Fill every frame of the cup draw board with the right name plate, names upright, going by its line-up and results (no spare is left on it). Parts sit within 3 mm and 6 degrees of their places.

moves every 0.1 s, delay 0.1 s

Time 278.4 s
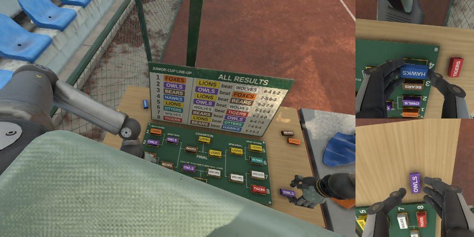C561 R629683263500600500482500402036t500472645i523526647m500526647r477526647e645558213 L461683287500600500401500516054t500535645i523470646m500463647r477470646e401580322 E520560

Li500501500r500501500
Lt500494499
R499502499 L498502499
R498510498 L497507499t500495499
R497516498 L497511499
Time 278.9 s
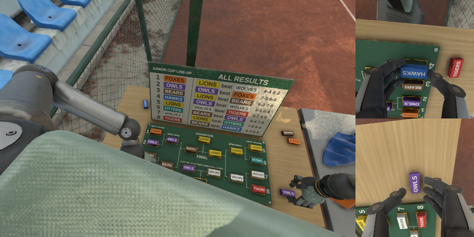C561 R629686263500600500482500402036t500472645i523526647m500526647r477526647e645558214 L461685287500600500401500516054t500535645i523471646m500463647r477471646e401580321 E520560

R497517498 L498511499t500496499i500499500r500499500
R499514499t500502500i500496500m500497500r500497500 L499510499t500497500m500505500
R499509499t500506500i500494500m500495500r500494500 L499507499t500499500i500499500m500501500r500499500
R499505499501499499500t500509500m500495500 L499504499t500501500m500499500
R499502499t500505500i500494500m500495500r500494500 L499502499
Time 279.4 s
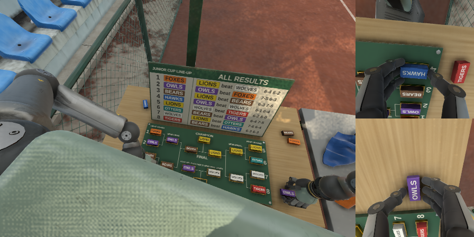C561 R628692262500600500483500402028t500476645i523522647m500522647r477522647e644562218 L461690287500600500401500516056t500535645i523470646m500462647r477470646e400582320 E520560

R499500499500500500500t500505500i500494500m500495500r500494500 Lt500501500i500499500m500499500r500499500
Rt500503499i500498499m500498499r500498499 Lt500502500i500498500m500499500r500498500
Rt500515494i500493497m500493497r500493497 Lt500505500i500495500m500496500r500495500
Rt500526488i500487495m500488495r500488495 Lt500507499i500489500m500491499r500490500
R500493500t500528487i500486495m500487496r500486495 L499494500i500489500m500490499r500490500
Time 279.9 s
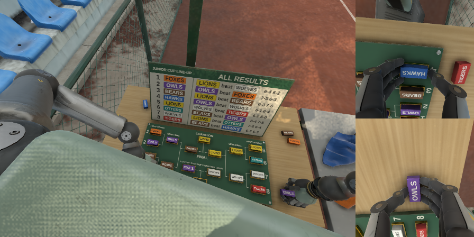C561 R628693262500600500483500402021t500480644i523519646m500519646r477519646e644562218 L461690287500600500401500516063t500539645i523466646m500458647r477466646e400582320 E520560

R499480499t500527486i500485494m500486495r500485494 L499481499t500505500m500494499e501490506
R494471500t500526487 L497472501t500501500i500497500m500501500r500497500
R483473501 L490472505t500502500i500498500m500501500r500497500
R469480502r500485495 L481475509i500498500m500502500
R454485505 L473473514m500502500
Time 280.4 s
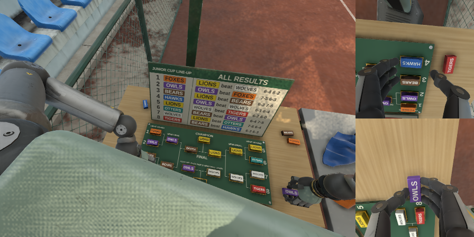C561 R621681263500600500483500402020t500481644i523519646m500519646r477519646e644558214 L456677289500600500401500516072t500543645i523458646m500454647r477458646e394574319 E520560

R443490507 L470471517
R439495507 L471474516m500503500
R439498507e494514545 L476479513m500502500
R441500506e490516550 L482484510
R441500506e484520554 L487487507
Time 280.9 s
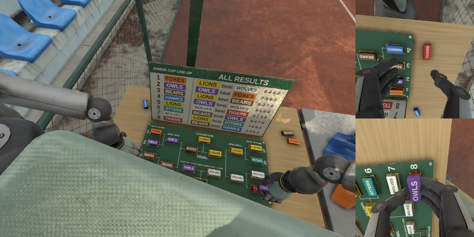C561 R593679267500600500483500402020t500481644i523519646m500519646r477519646e644563228 L444665297500600500401500516070t500544645i523457646m500456647r477458646e379561308 E520560

R442500506e478521556 L491491504
R441499506 L495495502
R441499506 L497498501
R440500506499500501500 L498499500
R440500506
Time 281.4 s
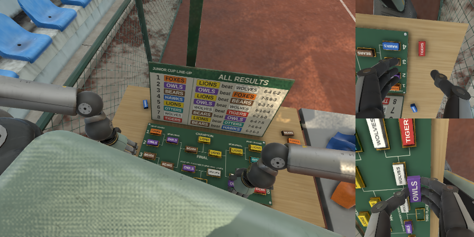C561 R561679270500600500483500401020t500481644i523519646m500519646r477519646e630574258 L441662299500600500401500516070t500544645i523457646m500457647r477458646e374557301 E520560

R444500505500500500500e449518547 L500499499
R451502505
R461505503e459511527
R470507502e465504522
R479506501e474498518
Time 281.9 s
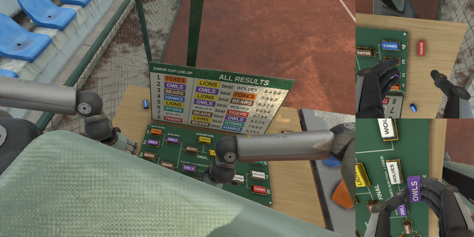C561 R533681273500600500483500401020t500481644i523519646m500519646r477519646e601584282 L441662299500600500401500516070t500544645i523457646m500457647r477458646e375557301 E520560

R487505501
R493503500
R497501500
R498500499
hold
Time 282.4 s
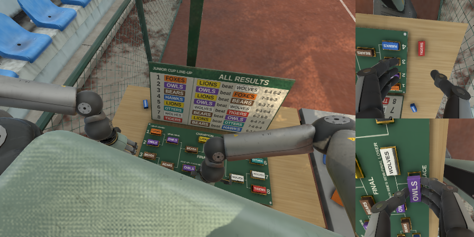C561 R529683274500600500483500401020t500481644i523519646m500519646r477519646e596584285 L441662299500600500401500516070t500544645i523457646m500457647r477458646e375557301 E520560

hold
hold
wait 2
R502500498
hold
hold
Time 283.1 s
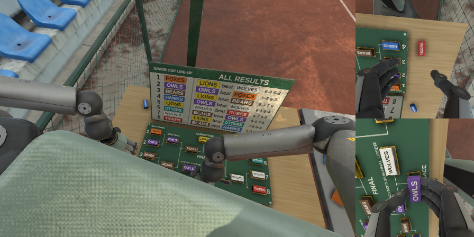C561 R529683273500600500483500401020t500481644i523519646m500519646r477519646e596585285 L441662299500600500401500516070t500544645i523457646m500457647r477458646e375557301 E520560

hold
R500507498500499500500
R499513498
R500513498
R500510499t500519492i500488496m500489497r500488496
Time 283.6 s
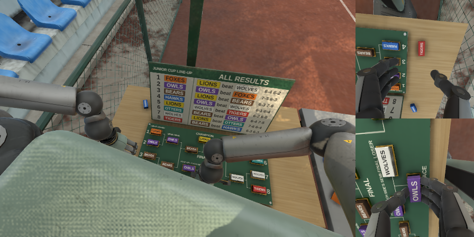C561 R528686273500600500484500401020t500481644i523519646m500519646r477519646e596586284 L441662299500600500401500516070t500544645i523457646m500457647r477458646e375557301 E520560

R501507499t500507498i500496499m500496499r500496499
R501505499t500499500i500501500m500501500r500501500
hold
Ri500501500m500501500r500501500
Rt500500499i500501500m500501500r500501500
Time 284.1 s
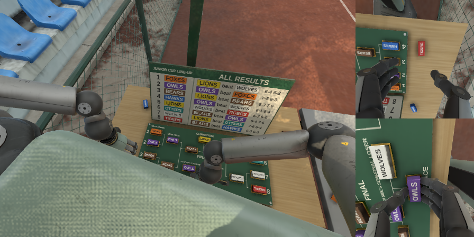C561 R528690273500600500484500401024t500479644i523521647m500521646r477521647e596588283 L441662299500600500401500516070t500544645i523457646m500457647r477458646e375557301 E520560

Rt500498500i500503500m500503500r500503500
Rt500494500i500506500m500506500r500506500
R500497498t500493501m500505500r500505500
R500485498t500495501i500503500m500503500r500503500
R501473499
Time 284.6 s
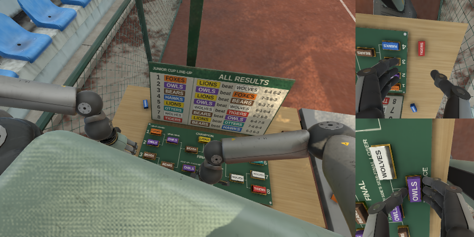C561 R528687273500600500484500401035t500474645i523526647m500526646r477526647e596587284 L441662299500600500401500516070t500544645i523457646m500457647r477458646e375557301 E520560

R508471497t500496500i500503500m500503500r500503500
R516474494t500492500i500507500m500507500r500507500e513478503
R526472490t500489500i500510500m500510500r500510500e519465504
R532470489t500488500i500512500m500512500r500512500e525464498
R531472489t500488500i500512500m500512500r500512500e530472490
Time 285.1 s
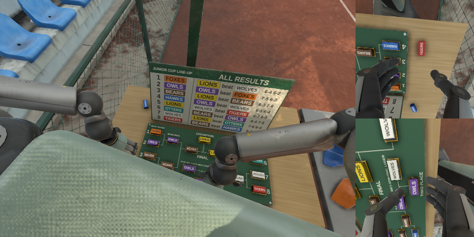C561 R539671270500600500484500401053t500464645i523535647m500535647r477535647e605573285 L441662299500600500401500516070t500544645i523457646m500457647r477458646e375557301 E520560

R527477490e526478487
R522482492
R516487493
R511491495
R507494497
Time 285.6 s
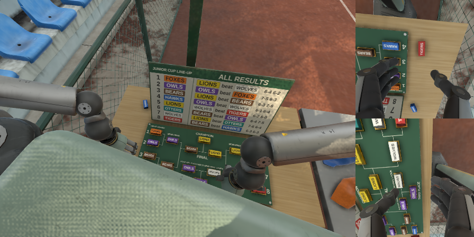C561 R549662267499600500484500401069t500456645i523543647m500543647r477543647e616564279 L441662299500600500401500516070t500544645i523457646m500457647r477458646e374557301 E520560

R504497498
R502498498
hold
R501499499
hold
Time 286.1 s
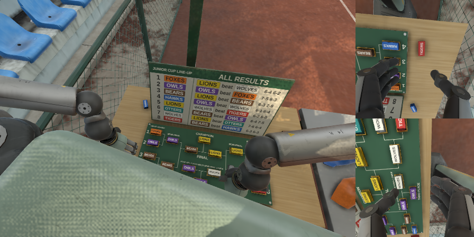C561 R550661266500600500484500401069t500456645i523543647m500543647r477543647e617563278 L441662299500600500401500516070t500544645i523457646m500457647r477458646e375557301 E520560

hold
hold
hold
hold
hold
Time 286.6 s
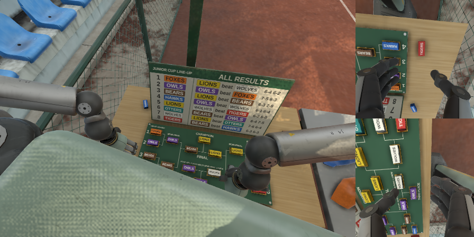C561 R550661266500600500484500401069t500456645i523543647m500543647r477543647e617563278 L441662299500600500401500516070t500544645i523457646m500457647r477458646e375557301 E520560

done
